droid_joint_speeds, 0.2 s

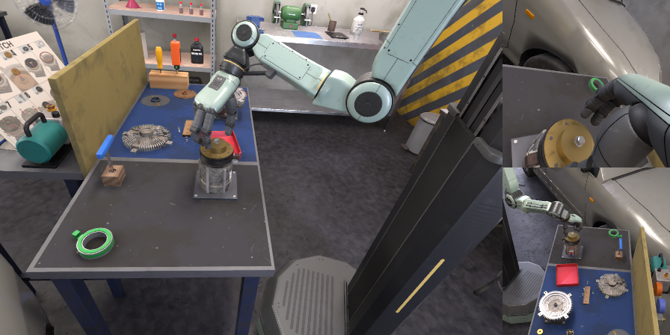R joints 13 5 103 36 -97 -70, 510 28 184, 0 0 -100, 42 91 0, 70, tips 19 11 149, 31 101 150, 8 101 150, -13 48 79. Torso joints 837. Base. Camera 291 645 582, 14 -78 -61, -96 -25 9

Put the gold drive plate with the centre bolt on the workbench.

[-0.02, -0.10, 0.05, -0.08, 0.23, 0.24, 0.39, 0.000, 0.000, 0.000, 0.000, 0.000, 0.000, 0.000, 0.000, 0.000, 0.000, 0.000, 0.000, 0.000, 0.000, 0.000, 0.00]
